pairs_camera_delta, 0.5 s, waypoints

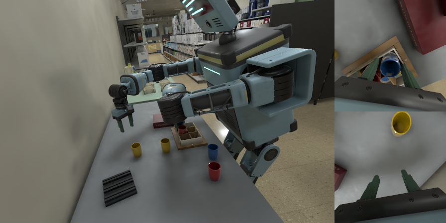R -223 87 891, 10 90 42, -59 40 -70, 58. L 76 74 966, 10 90 43, 59 -40 70, 58. Base. Camera 546, -10 -90 -43

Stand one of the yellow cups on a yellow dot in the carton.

R: position x=+37 y=+29 z=-60 grip=+10 | L: position x=-4 y=-30 z=-43
